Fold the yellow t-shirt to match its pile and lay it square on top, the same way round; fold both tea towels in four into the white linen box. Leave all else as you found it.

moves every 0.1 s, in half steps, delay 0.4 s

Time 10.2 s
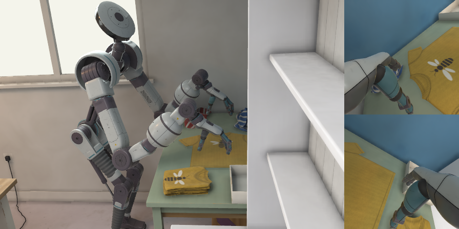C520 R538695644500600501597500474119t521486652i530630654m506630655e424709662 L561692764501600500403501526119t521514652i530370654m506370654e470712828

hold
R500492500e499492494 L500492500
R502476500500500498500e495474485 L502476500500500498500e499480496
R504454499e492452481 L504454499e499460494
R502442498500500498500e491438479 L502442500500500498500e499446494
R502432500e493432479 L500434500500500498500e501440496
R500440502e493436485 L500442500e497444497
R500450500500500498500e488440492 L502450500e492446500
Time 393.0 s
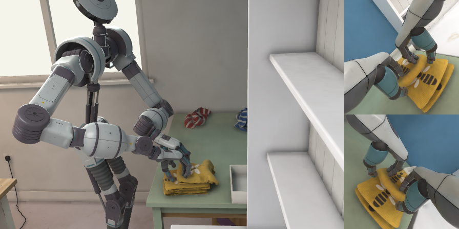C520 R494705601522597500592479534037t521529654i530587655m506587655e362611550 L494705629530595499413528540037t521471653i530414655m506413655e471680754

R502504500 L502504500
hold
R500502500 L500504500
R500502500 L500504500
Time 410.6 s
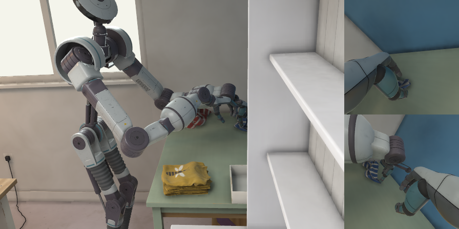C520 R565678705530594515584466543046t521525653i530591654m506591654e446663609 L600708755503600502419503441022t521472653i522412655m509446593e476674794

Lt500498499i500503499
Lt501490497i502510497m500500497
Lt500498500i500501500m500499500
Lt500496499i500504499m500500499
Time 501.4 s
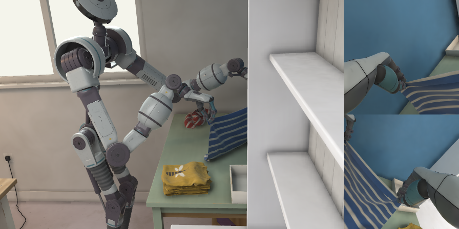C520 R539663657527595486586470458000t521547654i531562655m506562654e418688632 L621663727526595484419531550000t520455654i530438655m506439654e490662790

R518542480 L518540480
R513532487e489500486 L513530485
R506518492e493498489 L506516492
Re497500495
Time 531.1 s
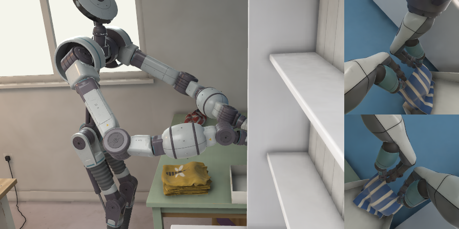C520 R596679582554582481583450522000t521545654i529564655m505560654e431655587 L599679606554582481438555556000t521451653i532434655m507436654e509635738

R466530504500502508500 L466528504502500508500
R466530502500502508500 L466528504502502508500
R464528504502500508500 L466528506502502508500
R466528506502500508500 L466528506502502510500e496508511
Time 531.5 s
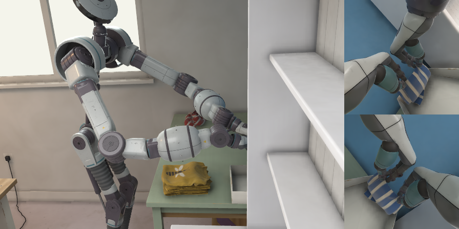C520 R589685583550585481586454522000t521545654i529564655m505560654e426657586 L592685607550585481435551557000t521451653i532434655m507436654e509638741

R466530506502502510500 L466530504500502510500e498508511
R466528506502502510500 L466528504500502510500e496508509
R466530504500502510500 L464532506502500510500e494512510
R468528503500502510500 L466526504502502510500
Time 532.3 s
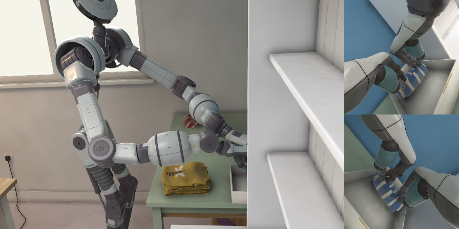C520 R574697585539590482592465519000t521545654i529564655m505560654e415661585 L577697609539590482431541559000t521451653i532434655m507436654e506643745

R476518503500502508500 L477518505502500508500
R482512502501500506500 L482514502501502506500
R488506501 L490506500
R496502499500500502500
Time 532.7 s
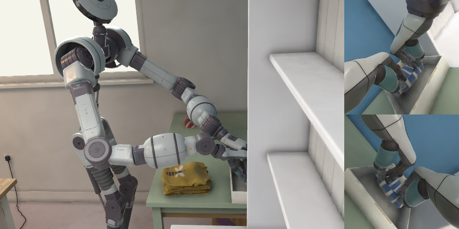C520 R567703586532593483594471518000t521545654i529564655m505560654e411662584 L570703610532593482429536560000t521451653i532434655m507436654e505646747

hold
hold
R497498503500500502500 L496498501500500502500
R491496504501500504500 L490496502501500504500e507492503
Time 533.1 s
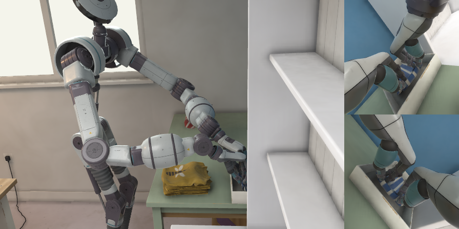C520 R563705586529594483595474517000t521545654i529564655m505560654e409662583 L567705610529594482428533561000t521451653i532434655m507436654e504647747

R488496503501502504500 L486496503501500504500
R486496501501502504500 L486496503501500504500
R488498503501500504500 L486498503501500506500
R492496502501500504500 L490496502
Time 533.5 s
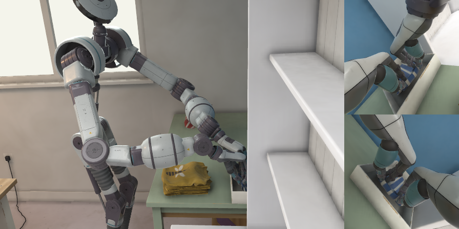C520 R563705587528595483595475517000t521545654i529564655m505560654e409662583 L566705610528594483428532561000t521451653i532434655m507436654e505646748

hold
hold
R500500500
hold
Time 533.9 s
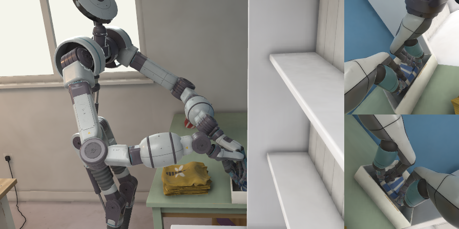C520 R560704587525595483596477517000t521545654i529564655m505560654e408661582 L563704611525595483426530561000t521451653i532434655m507436654e505646749

hold
hold
hold
L498500500
hold
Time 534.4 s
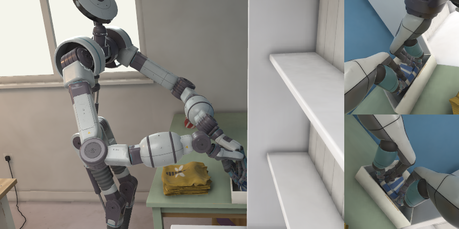C520 R560704587524596484596478516000t521545654i529564655m505560654e408661582 L563705611525596483426530561000t521451653i532434655m507436654e505646749

hold
L500500500
hold
R498500500t503531488i500482492m502494496 Lt503474489i497518492m500507496
R498500500498500502500t502513494i501498497m501506498 L500500500500502502500t502491496i498503497m499495499
R498498500t500493498i501514499m501516500 L500498500t500510500i499483501m500487500
R498498500t499485500i500517501m500519501 Lt501518501i500483500m500481501
Rt499481501i500520501m500518501 L498498500t501521501i500483499m500483501
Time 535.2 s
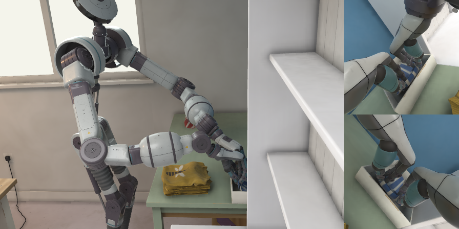C520 R560704587524596484596478516000t521545654i529564655m505560654e408661582 L563705611525596483426530561000t521451653i531434655m506436654e505646749

R498498500t500489501i500510500m500511500 Lt500511501i500493499
L498498498t500505500i500498500m500497500
R498498498t500496500
L498498500
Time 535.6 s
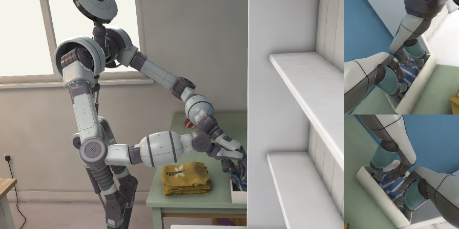C520 R559704587524596483596479517025t521536653i530582655m506580655e408661582 L563704611524596483427529562027t521465653i530417655m506418654e506646749

R498498500t500496500 L498496500t501502500
hold
R498500500t501497501
hold
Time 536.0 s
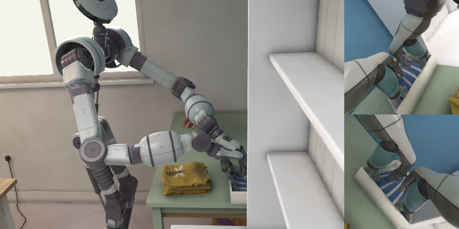C520 R559704587523596483596479517033t521532653i530585654m506585654e408661581 L562704611524596483427529562033t521468653i530415655m506415654e506646749

hold
Lt500501501
R498494498 L498494500
R496482499t501497501 L496482501
R493468497500502498500 L495468503
R493458495t500500501 L493458506t500499500e513482511
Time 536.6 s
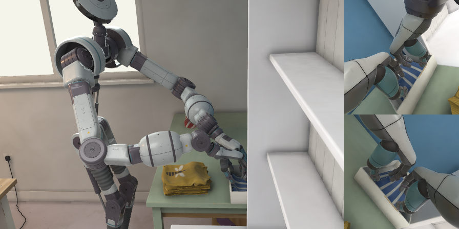C520 R559704587523596483596479517034t521531653i530585654m506585654e408661581 L562704611524596483427529562034t521469653i530415655m506415654e506645749

R491456496t500502499 L491456506e513480513
R491454496 L491454506e513482511
R489458496 L491456504e511484512
R489462496 L491462506e510486510
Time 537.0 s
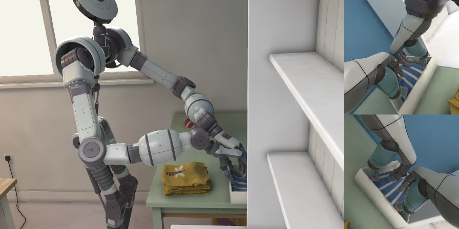C520 R558699587524595483596479516036t522528654i530585654m506585654e407659580 L561699611524596483427529562035t521470654i530415655m506415654e507644751

R491468498 L493468506e508488508
R493474497 L493474506e508490506
R497482497 L497482503e505492505
R500490498 Le502496502
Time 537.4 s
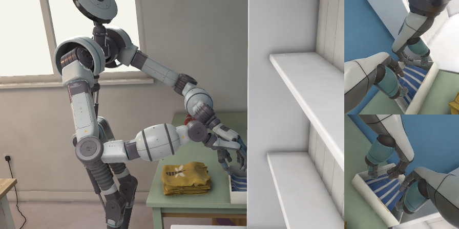C520 R555690586524595482596479516034t522531653i530585654m506585654e405656576 L559690612524596483427529561034t521470654i530415655m506415654e510640753

R500498500
hold
hold
hold
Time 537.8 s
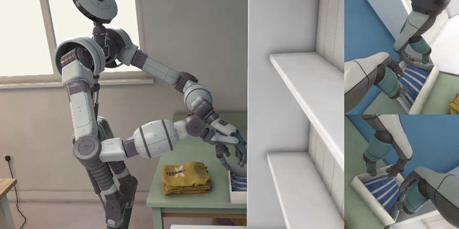C520 R554685586524595482596479516034t522530653i530585654m506585654e405655575 L558685613524596483427529561034t521470654i530415655m506415654e511639754

L498500502
L497500503498498500500
L495502505497496503500e491516506
L491502506497496505500e487522507
L490500510497496505500e486524509
L489500513495494505500e484528512
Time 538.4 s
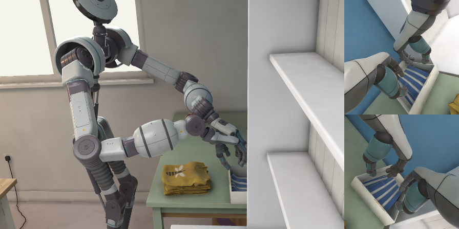C520 R554685586524595483596479516034t522530653i530585654m506585654e405655575 L558685614524596483427529561034t521470654i530415655m506415654e511639754

L487502517495492505500e481532515
L486504522495492507500e477538515
L487498525494492508500e471540519
L489502531494488510500e468544520
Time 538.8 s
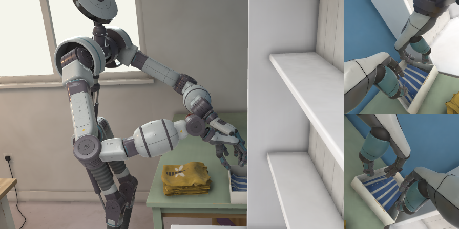C520 R554685586524595483596479516034t522530653i530585654m506585654e405655575 L556685615521596481424528558034t521470654i530415655m506415654e508644756

L490502537494486510500e464548522
L491504543492486510500e460552523
L495502548492484510500e455552527
L496502556494482510500e451550527
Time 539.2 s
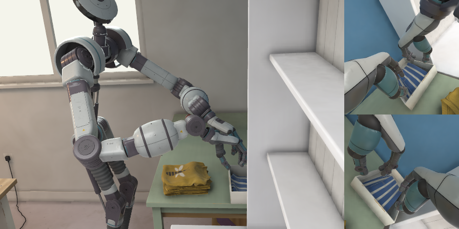C520 R554685586524596483596479516034t522530653i530585654m506585654e405655575 L553685620517596478419526552034t521469654i530415655m506415654e502652760

L497506566494480510500e447552530
L499510576494480512500e444554533
L500514584496478511500e440552534
L502512592498476511500e436550535
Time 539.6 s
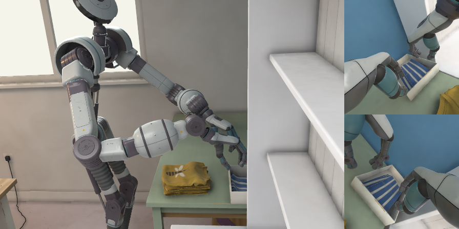C520 R554685586524595483596479516034t522530653i530585654m506585654e405655575 L551685629512596474412522542034t521469654i530415655m506415654e493663766

L501514602498474511500e431548538
L500520611498474511500e427546541
L498520617500472510500e425542541
L495522624502470510500e425540540
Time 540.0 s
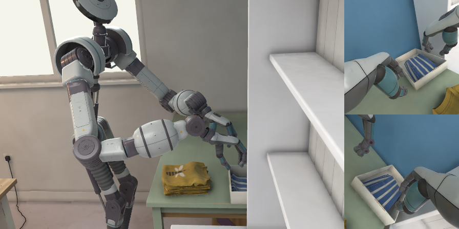C520 R554685586524595483596479516034t522530653i530585654m506585654e405655575 L551687645509596472405516527034t521469654i530415655m506415654e480674774

L493524631504470509500e423536540
L488526636504470509500e421532542
L485522641506470509500e421526542
L479522642507470511500e421522542
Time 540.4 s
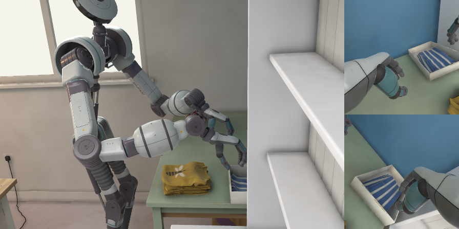C520 R554685586524595483596479516034t522530653i530585654m506585654e405655575 L551691669506596471401509507034t521469654i530415655m506415654e465683783

L474520641508470510500e423518540
L468520640510472508500e423514540
L464518639512472508500e425510541
L461514636512472508500e429506539
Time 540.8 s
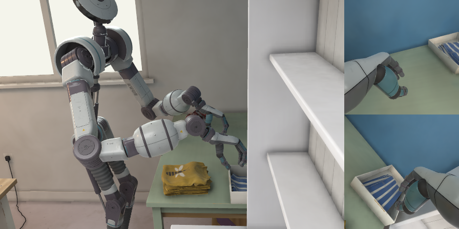C520 R554685586524596483596479516034t522530653i530585654m506585654e405655575 L548696698506596474401502486034t521469654i530415655m506415654e447689792

L458508631512474508500e432502536
L454506623512476508500e436500535
L455502617512476506500e440498534
L455500609512476506500e445496531
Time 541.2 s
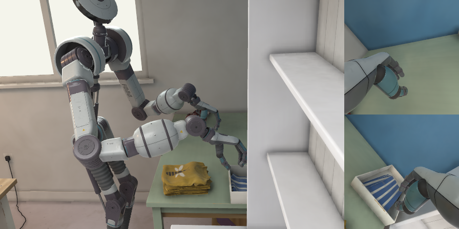C520 R554685586524596483596479516034t522530653i530585654m506585654e405655575 L541699728505598480406498466034t521469654i530415655m506415654e431691801

L457496600512480506500e451492527
L459494589512482506500e455492527
L459494581511484504500e458492524
L461496570509484504500e464492522
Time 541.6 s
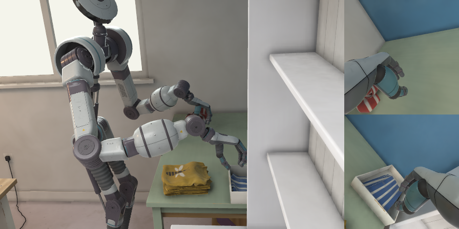C520 R554685586524596483596479516034t522530653i530585654m506585654e405655575 L532700754504599487414497449034t521469654i530415655m506415654e417691809

L467492561509486504500e471492519
L473490551509490502500e477490515
L478494540507492503500
L482496529505494503500
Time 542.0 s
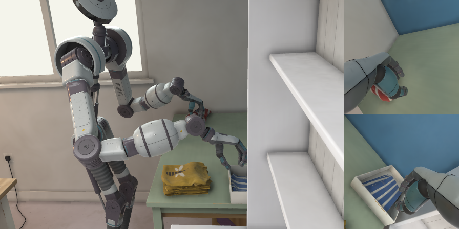C520 R554685586524596483596479516034t522530653i530585654m506585654e405655575 L523699773502600494421498439034t521469654i530415655m506415654e407689814

L488494521
L492498512502498502500
hold
hold
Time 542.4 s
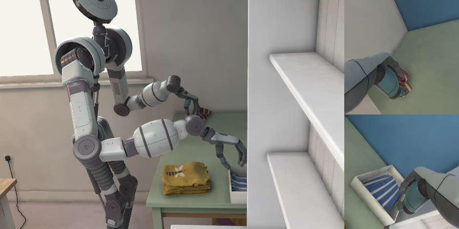C520 R554685586524596483596479516034t522530653i530585654m506585654e405655575 L517698783501600499426500433034t521469654i530415655m506415654e402688817

Lt500498500i500501500
L498512502t500495500i500505500m500503501
L495524505502500498500t500491500i500508500m500507501
L493534506t500490500i500510500m500510500
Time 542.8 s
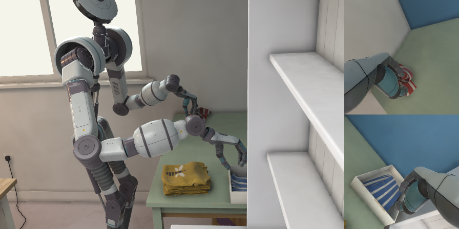C520 R554685586524596483596479516034t522530653i530585654m506585654e405655575 L516697786500600500427500432034t521469654i530415655m506415654e402688818

L493538506502498498500t500494499m500506499
L494544508503498497500t500495499i500506499m500506499
L496544509503500497500t500496499i500503499m500502500
L497542507t501488496i500507497m500504498e477494507
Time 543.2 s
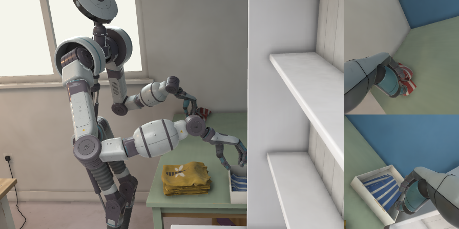C520 R554685586524596483596479516034t522530653i530585654m506585654e405655575 L515702787501600501427501432019t521461654i530422655m506422655e398687818

L499540506t500500501i500501500m500502500e481494506
L499534506t500499500i500501500m500501500e484496504
L499528504t501492497i500505498m500503499
L498522502t500501500i500498500m500499500
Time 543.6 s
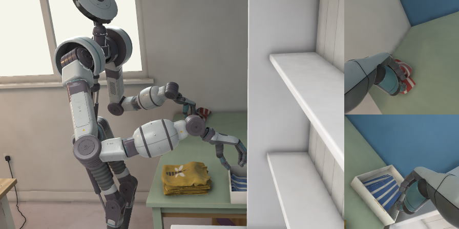C520 R554685586524596483596479516034t522530653i530585654m506585654e405655575 L514711788502600502427503431006t522454652i530429654m506427654e392687818

L500514502t500495499i500502500m500502500
L500508502t501489497i499506498m500504499
Lt502484494i499510496m500505498
Lt499506502i500496501m500498501
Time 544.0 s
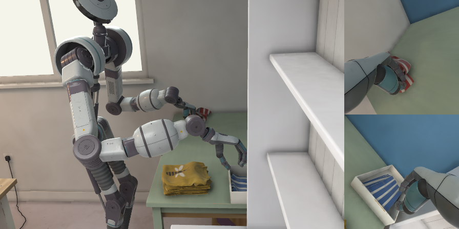C520 R554685586524596483596479516034t522530653i530585654m506585654e405655575 L514717789502600502427503431000t522449651i530432653m506429653e390686818

Lt500510503
Lt500509503
L500502500i500499501
hold
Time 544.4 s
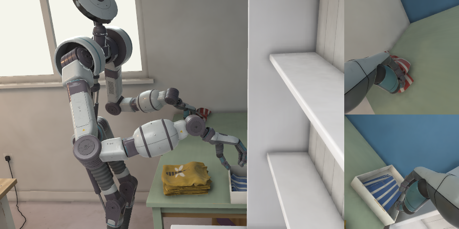C520 R554685586524595483596479516034t522530653i530585654m506585654e405655575 L514718789502600502427503431000t522446650i529431653m506432652e390686818

L500504500
L502504500
L500506500
L500504500
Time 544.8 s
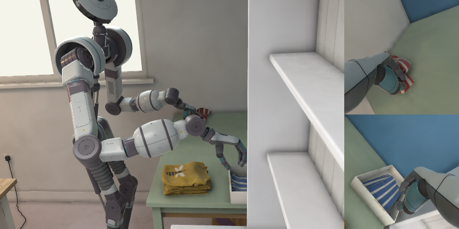C520 R554685586524596483596479516034t522530653i530585654m506585654e405655575 L514718789502600502427503431006t521455653i530428654m506429654e389686818

L500504500
L500504500
L500504500m500499501
hold
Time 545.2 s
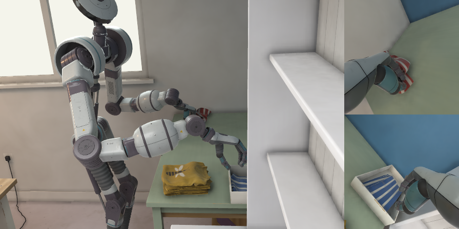C520 R554685586524596483596479516034t522530653i530585654m506585654e405655575 L514719789502600502427503431006t521455653i530429655m506429654e389686818

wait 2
L501504496498500502500
L502504491497500503500
L504504483497500503500t500501500
L505504476m499499501
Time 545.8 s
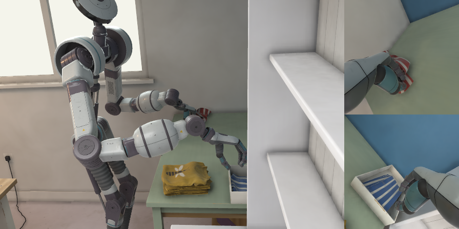C520 R554685586524596483596479516034t522530653i530585654m506585654e405655575 L514719789502600502427503431006t522455653i530429655m506429654e389686818

L505504466
L505504458
L507506449
L508506443
